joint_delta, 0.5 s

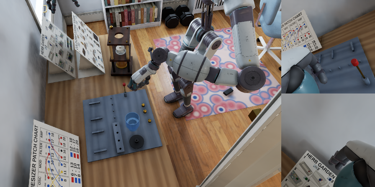R joints 93 45 -71 92 -121 78 -135, 817 -219 462, 0 0 -100, 100 0 0, 119, tips 21 -14 152, 30 130 154, 6 130 155. L joints 33 59 -43 124 24 -73 63, 573 284 163, 4 0 -100, -99 -13 -4, 16, tips 24 -33 133, 26 -84 135, 9 -54 93. Torso joints 557. Base. Camera 881 1011 1162, -24 -55 -80, -91 41 -1

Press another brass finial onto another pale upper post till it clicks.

R498499499498500499499500t500500500i500500500m500500500 L422516503412429583580501t501501500i500500500m500500499 T501 B500500500
